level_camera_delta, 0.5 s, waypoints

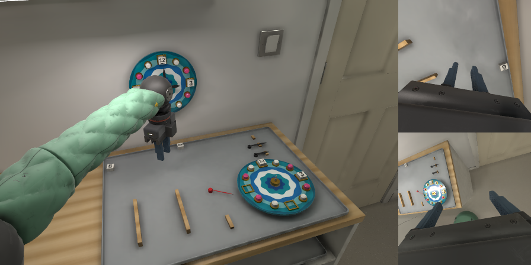R 539 232 586, -26 93 28, 94 17 30, 110. L -120 505 629, 0 100 -1, 36 0 93, 31. Camera 583, -1 57 82, 100 2 0

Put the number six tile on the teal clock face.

R500500500 L331521505500444500500
